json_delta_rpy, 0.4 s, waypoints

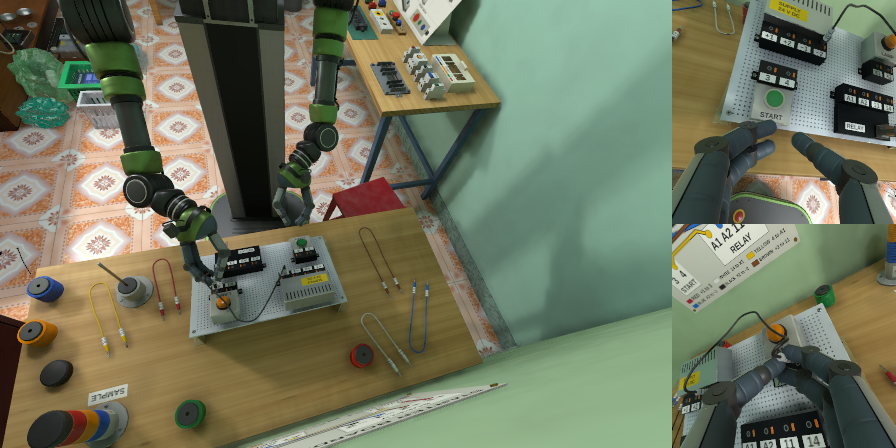R 473 -34 131, 84 33 -44, 14 -90 -41, 0, tips 0 -8 145, 12 7 146, -12 -1 143. L 298 142 71, 79 -3 -62, 14 -96 23, 15, tips 0 17 145, 12 -16 147, -12 -16 147. Base. Camera 733 119 801, -49 16 -86, 9 99 13

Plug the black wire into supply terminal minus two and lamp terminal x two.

{"right": {"position": {"x": 1.3, "y": -0.5, "z": -2.3}, "rotation": {"roll": -0.5, "pitch": 1.0, "yaw": 0.0}, "thumb": {"thumb_x": 0.0, "thumb_y": 13.6, "thumb_z": -6.7}, "index": {"index_x": 0.0, "index_y": -19.2, "index_z": -10.1}, "middle": {"middle_x": 0.0, "middle_y": -4.8, "middle_z": -2.9}}, "left": {"position": {"x": 0.1, "y": 0.0, "z": 0.0}, "thumb": {"thumb_x": 0.0, "thumb_y": 0.4, "thumb_z": 0.0}, "index": {"index_x": 0.0, "index_y": -0.5, "index_z": -0.1}, "middle": {"middle_x": 0.0, "middle_y": 0.5, "middle_z": 0.0}}, "base": {"forward": 0.1, "left": 0.0, "turn_left": 0.0}}
